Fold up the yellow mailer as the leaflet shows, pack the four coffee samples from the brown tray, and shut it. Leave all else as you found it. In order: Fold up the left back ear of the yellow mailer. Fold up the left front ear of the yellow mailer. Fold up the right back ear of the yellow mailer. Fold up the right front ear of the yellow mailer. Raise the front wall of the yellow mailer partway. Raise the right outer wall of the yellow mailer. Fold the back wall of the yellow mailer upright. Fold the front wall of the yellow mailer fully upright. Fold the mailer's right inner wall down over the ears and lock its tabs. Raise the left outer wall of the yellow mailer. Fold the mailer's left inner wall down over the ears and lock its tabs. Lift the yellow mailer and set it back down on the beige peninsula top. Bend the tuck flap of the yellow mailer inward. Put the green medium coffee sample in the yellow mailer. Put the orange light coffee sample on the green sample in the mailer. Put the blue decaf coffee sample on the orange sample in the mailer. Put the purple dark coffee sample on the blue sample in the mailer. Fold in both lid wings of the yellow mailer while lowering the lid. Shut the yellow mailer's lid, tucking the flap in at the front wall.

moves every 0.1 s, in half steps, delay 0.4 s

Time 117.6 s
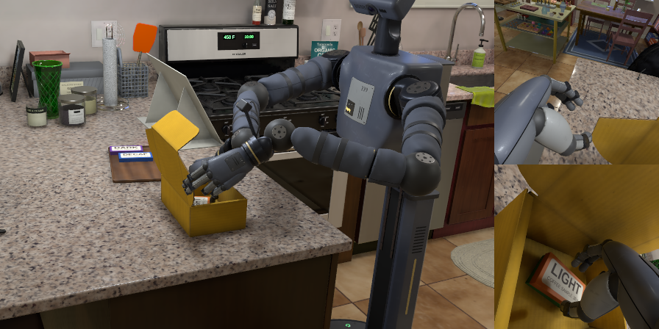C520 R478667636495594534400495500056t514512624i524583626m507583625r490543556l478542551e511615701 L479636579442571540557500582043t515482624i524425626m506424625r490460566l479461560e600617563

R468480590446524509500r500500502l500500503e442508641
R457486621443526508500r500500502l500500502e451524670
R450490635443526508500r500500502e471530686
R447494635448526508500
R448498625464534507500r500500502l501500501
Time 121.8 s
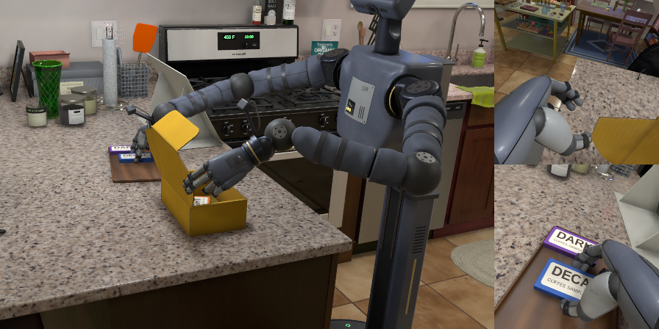C520 R418678734466594496476496597050t515515624i524580625m506580625r490541564l479539557e501622763 L480636579442571540557500582043t515482624i524425626m506424625r490460566l479461560e600616563

R501498502
R501470502r500501497l500501498
R500440500500498500500
R506432494500492500500
R518440484500484500500i500493499r499501499l500501499e501472531
R544450457500476500500e503474534
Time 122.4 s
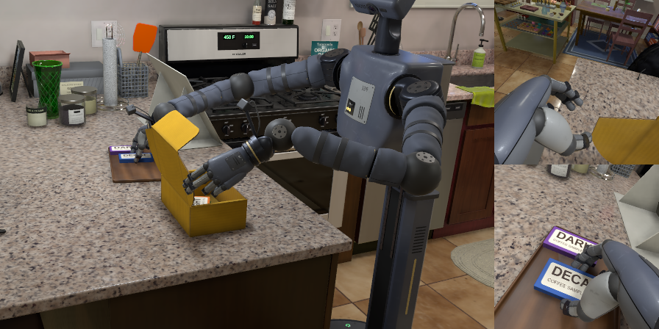C520 R418678734466594496476495597050t515515624i523579625m506579625r490540559l479540553e501622763 L479636579442571540557500582043t515482624i524425626m506424625r490460566l479461560e600616563

R568456432500470500500
R587462410500466500500t501515498r500501499
R597466396500466500500
R593470394500464500500e495496484
R582474396499460498500e492492477
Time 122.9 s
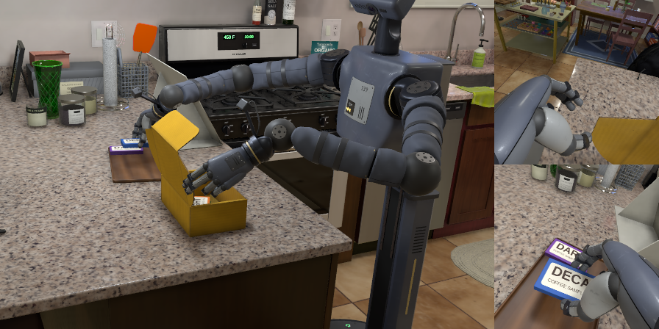C520 R423662729466594492465495594049t515515624i524579625m506579625r490542557l478541551e501616770 L479636579442571540557500582043t515482624i524425626m506424625r490460566l479461560e600617563

R572478398501452497500e491494472
R563482399502446499500e492496474
R558482398500444500500e492494469
R555486395497446499500e492498462
R555494387499452498500e490500449
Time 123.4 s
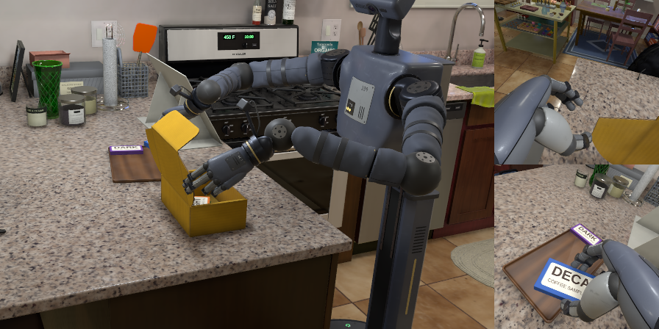C520 R447653702470594481436495576049t515515624i524579625m506579625r490543556l478541551e501614768 L479636579442571540557500582043t515482624i524425626m506424625r490460566l479461560e600616563

R555500380500458500500e491504432
R556506370500464500500e494504411
R557512367499468498500e500508402
R549516385497468499500e505510420
R536524412498470501500e507510445
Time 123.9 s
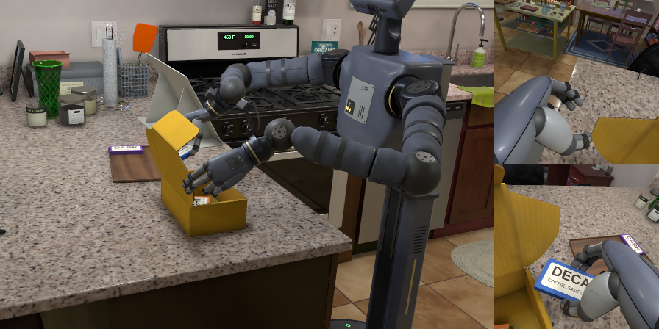C520 R463650672484594470407495536049t515515624i524579625m506579625r490543556l478541551e498613758 L479636579442571540557500582043t515482624i524425626m506424625r490460566l479461560e600616563

R517542453498480501500e507518474
R504560488498490501500e508530497
R499570503e509534506
R498566504
R498550501500500500500
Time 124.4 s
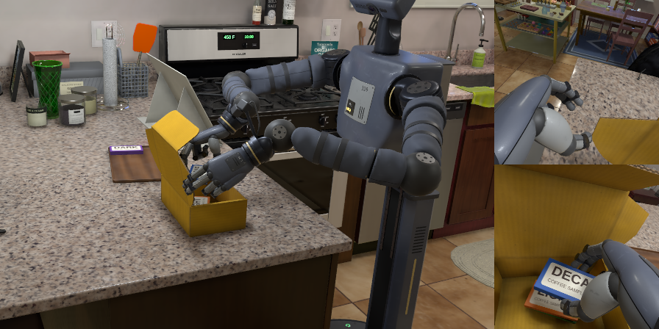C520 R477654640494594467400495505049t515515624i524579625m506579625r490543556l478541551e498615736 L479636579442571540557500582043t515482624i524425626m506424625r490460566l479461560e600616563

R500528500
R501512502
R501504502
hold
hold
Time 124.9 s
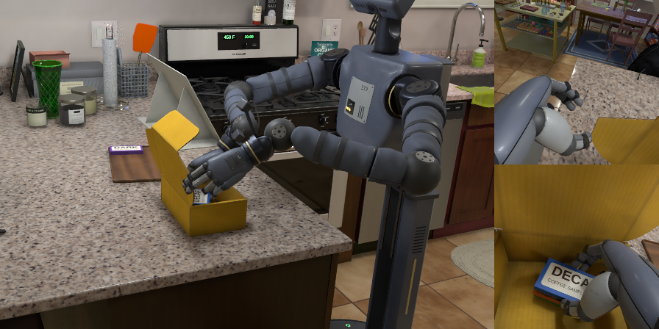C520 R478670638495594466400495500049t515515624i524579625m506579625r490543556l478541551e500623735 L479636579442571540557500582043t515482624i524425626m506424625r490460566l479461560e600616563

R500500500t501511499i499495500m500494499
R500498500t500504500i500498500m500498500
Rt500499500i500501500m500501500
R500490500t500498500i500502500m500502500
R500452500t500497500i500503500m500503500
R501416502t500496500i500504500m500504500e486454500
R499418503500504500500t500493500i500506500m500506500r500500503l500500503
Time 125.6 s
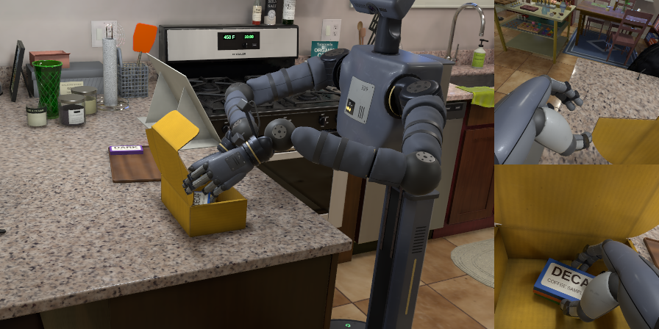C520 R478671638495594466400495500051t515514624i524580625m507580625r490543556l478541551e501624735 L479636579442571540557500582043t515482624i524425626m506424625r490460566l479461560e600616563

R497440509497510499500t500495500r500499504l500499503
R486460538494520502500r500498507l501498506
R473476575492530503500
R459484608491534504500r500501503l500500503e496500582
R448488632489536502500r500500502l500500502e500494603
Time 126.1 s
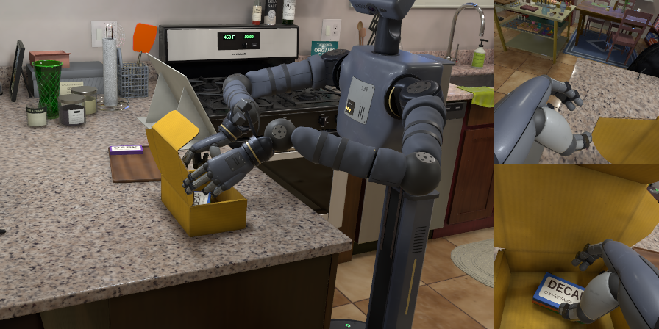C520 R478656638494594466400495503063t515508624i524586625m507586625r490542558l478541553e499617735 L480636579442571540557500582043t515482624i524425626m506424625r490460566l479461560e600616563

R444492637491536501500r500500502l500500502e508498607
R442496631492534503500e516502602
R443500618495530503500e519498588
R444506608500526500500r500499501e520494575
R444512604502524499500e521494565
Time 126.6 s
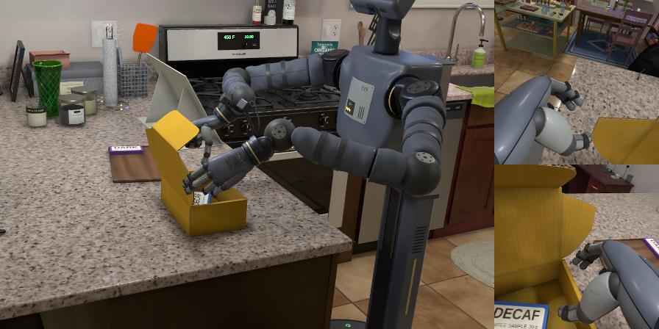C520 R467650664481590461406494532067t515506624i524587625m507588625r490541564l478539558e498616752 L479636579442571540557500582043t515482624i524425626m506424625r490460566l479461560e600616563

R442516602500522500500e523496561
R440520602500522500500e523498554
R436520599500524500500e520496542
R435520595501530502500e514500525
R432522590501536502500e505504508
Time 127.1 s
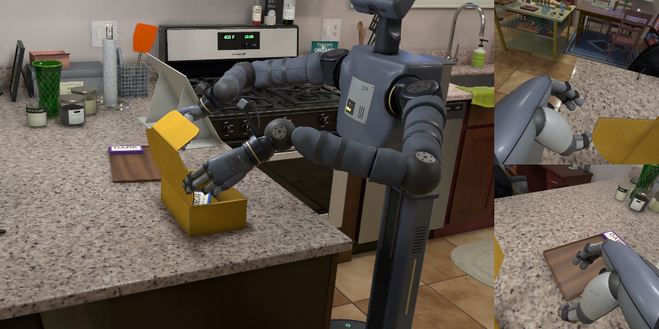C520 R451651696470589465417494556067t515506624i524587625m507588625r490540566l478539559e503615776 L479636579442571540557500582043t515482624i524425626m506424625r490460566l479461560e600616563

R428526588500540500500e498502497
R427528586500542500500
R426528584500542500500
R425532583500542500500
R423534579503542501500
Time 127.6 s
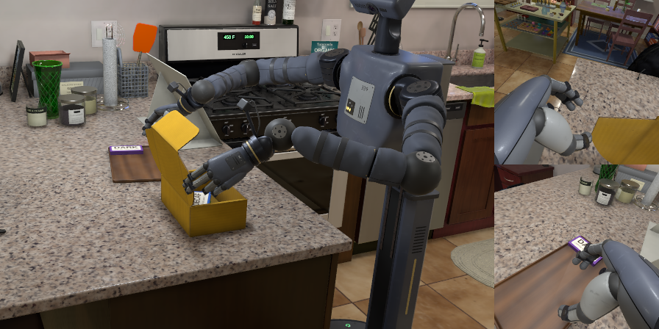C520 R433657723462589475436494577067t515506624i524587625m507588625r490540566l478539559e508615786 L480636579442571540557500582043t515482624i524425626m506424625r490460566l479461560e600616563

R424534571503540501500
R452520543501526502500
R484506513
hold
hold
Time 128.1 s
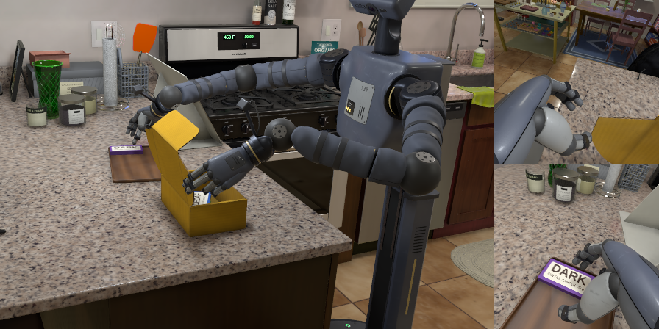C520 R411666747456589492471494596067t515506624i524587625m507588625r490540566l478539559e505618778 L479636579442571540557500582043t515482624i524425626m506424625r490460566l479461560e600616563

hold
hold
hold
R501500497
hold
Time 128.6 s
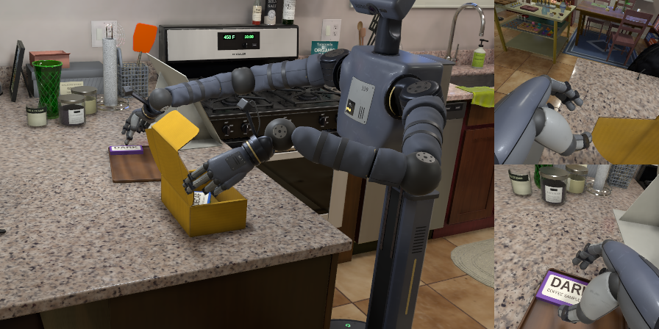C520 R408668751454589496479494597067t515506624i524587625m507588625r490540566l478539559e503619771 L480636579442571540557500582043t515482624i524425626m506424625r490460566l479461560e600616563

hold
hold
R498522501500496500500e501500502
R496542505500490500500
R497540507
R501530502
